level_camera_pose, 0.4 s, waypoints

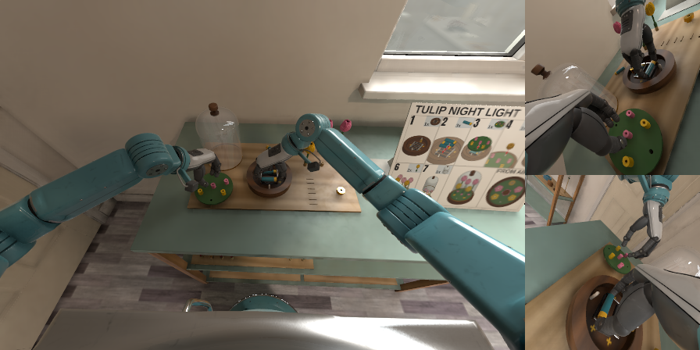R 21 506 362, 0 100 0, -100 0 2, 31, tips 15 14 124, 14 76 126, 6 45 63. L -160 475 339, 0 100 0, -44 0 -90, 28, tips 15 -25 124, 23 -68 125, 6 -68 125. Base. Camera 549, 0 80 59, 100 0 0
R505627341500600500400500502031t500500500i500500500m500500500 L460619335500600500456500410028t500500500i500500500m500500500 B500500500

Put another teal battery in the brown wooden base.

R505627341501600500400501502039t500494500i500509499m500499504
